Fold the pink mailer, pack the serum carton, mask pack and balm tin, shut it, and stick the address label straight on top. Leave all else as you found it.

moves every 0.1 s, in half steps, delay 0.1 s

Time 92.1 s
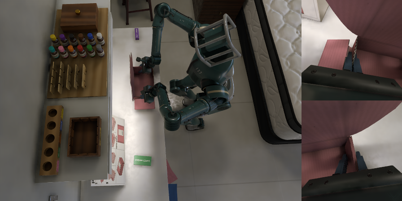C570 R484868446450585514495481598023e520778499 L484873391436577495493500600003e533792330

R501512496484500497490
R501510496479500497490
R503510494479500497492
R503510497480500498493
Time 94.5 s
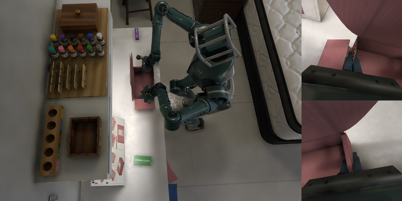C570 R484874446451587499495499600010e520789511 L484873391436577495493500600003e533792330

R497520500502500504510
R496504499500500503511
R497494497500498506500
R494486497499498507500
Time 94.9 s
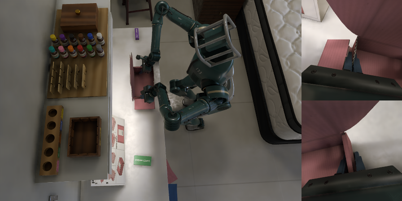C570 R484873446453588498494499600020e520788512 L484873391436577495493500600003e533792330

R496490499499500504500
R499494501
hold
R500500500
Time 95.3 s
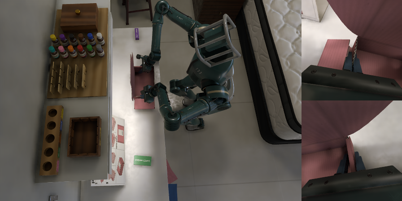C570 R484871446450587497494500600021e520788512 L484873391436577496494500600003e533792330

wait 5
R499502501
hold
hold
hold
R499508501500500500488
R499512504500500500479
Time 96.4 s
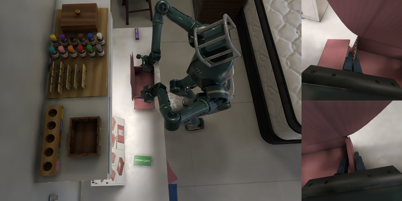C570 R484871446450587497494500600020e521788513 L484873391436577496494500600003e533792330

R499512504
R501512499501500499500 L499508499500500503514
hold
hold
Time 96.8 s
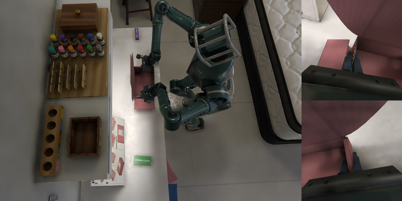C570 R483872447450586498495499600009e520788513 L484873391436576496494500600005e533792330

hold
hold
hold
L501504496
L521480498
